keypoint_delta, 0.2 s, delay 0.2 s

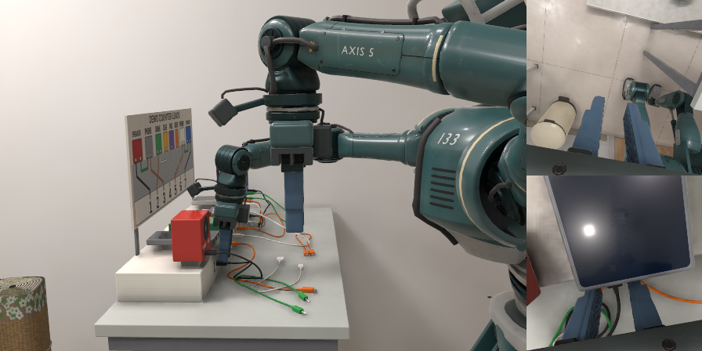R -95 342 1186, -13 99 1, 9 0 100, 27. L 34 150 663, 0 100 0, 9 0 100, 22. Base. Camera 392, 0 14 99, 100 3 0

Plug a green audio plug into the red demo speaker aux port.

R505428499515500494494499494 L500500500 B500500500
